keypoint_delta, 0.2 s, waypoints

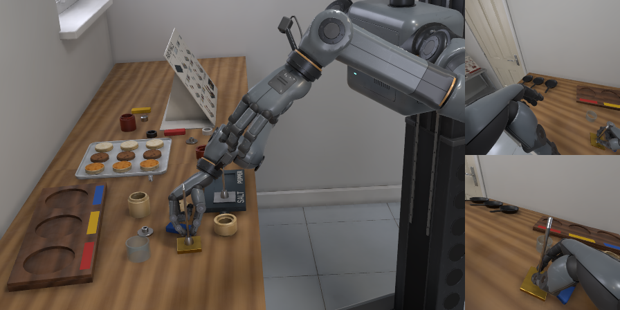R -140 718 1205, 5 89 -45, -99 0 -10, 0, tips 25 39 123, 25 61 122, 6 44 75, -13 40 67. L 13 405 1021, -29 89 35, 70 -5 71, 96, tips 17 13 122, 29 -106 123, 6 -107 125, -18 -107 121. Base. Camera 1610, -2 41 91, 100 6 0

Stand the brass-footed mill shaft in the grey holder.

R500500500505500501496500499t499493501i500503500m500500500r500499500 L499499501501502499501501499t500500500r500500500
